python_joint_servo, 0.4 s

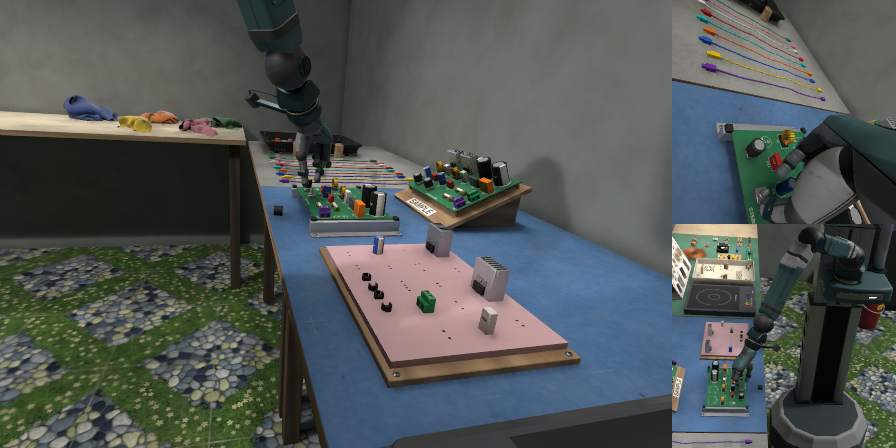R joints 45 59 87 -3 3, 530 -452 869, 2 2 -100, 68 -74 0, 14, tips 15 26 124, 15 68 125, 6 43 73. Torso joints 725. Base. Camera -245 -305 1044, 91 -25 -33, -23 -97 8
arm.servo_j([0.792, 1.029, 1.522, -0.051, 0.045])
arm.gripper.move(0.014)
arm.move_thumb(0.015, 0.026, 0.124)
arm.move_index(0.015, 0.068, 0.125)
arm.move_middle(0.006, 0.043, 0.073)
torso.move(0.725)
base.move(0.000, 0.000, 0.000)

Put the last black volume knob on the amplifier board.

arm.servo_j([0.791, 1.023, 1.523, -0.052, 0.000])
arm.move_index(0.015, 0.067, 0.125)
arm.move_middle(0.007, 0.044, 0.074)
